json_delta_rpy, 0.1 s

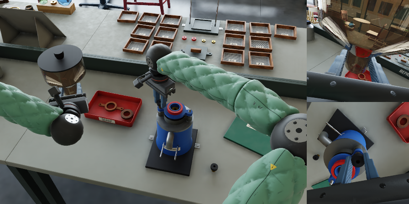R 809 -88 241, -1 0 -100, 51 86 0, 25. L 668 181 371, 86 48 -16, 49 -87 0, 47. Base. Camera 103 -318 1016, 65 24 -72, 31 -95 -4

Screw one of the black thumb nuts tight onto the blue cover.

{"right": {"rotation": {"roll": 0.0, "pitch": 0.0, "yaw": -2.7}, "grip": 0.00}, "left": {"grip": 0.34}}
